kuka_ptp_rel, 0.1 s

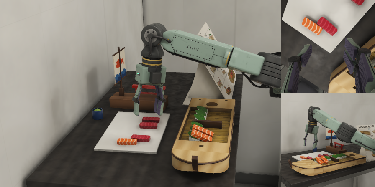R joints -82 113 77 83 74 99 48, 679 334 129, 11 9 -99, -79 -59 -14, 66. Torso joints 601. Base. Camera 377 1584 652, 23 -91 -34, -97 -23 -5

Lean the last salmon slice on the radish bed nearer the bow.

PTP_REL {A1 1.68, A2 0.87, A3 2.12, A4 -1.76, A5 -0.19, A6 0.30, A7 -9.55}
GRIP(79.8)
